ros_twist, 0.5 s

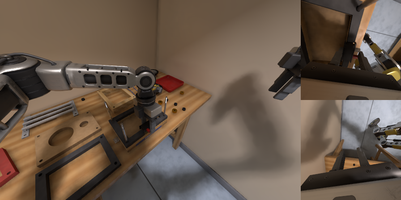R 390 -413 1115, 0 0 -100, -88 47 0, 37. L 376 8 951, -14 -4 -99, -76 -64 13, 46. Base. Head 0 40. Camera 125 0 1304, 77 0 -64, 0 -100 0

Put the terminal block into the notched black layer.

right_twist: {linear: {x: 0.000, y: 0.000, z: 0.000}, angular: {x: 0.00, y: 0.00, z: 0.00}}
right_gripper: {position: 0.037}
left_twist: {linear: {x: -0.001, y: -0.001, z: -0.003}, angular: {x: -0.08, y: -0.07, z: 0.01}}
left_gripper: {position: 0.036}
cmd_vel: {linear: {x: 0.000, y: 0.000}, angular: {z: 0.000}}
head: {pan: 0.00, tilt: 0.00}
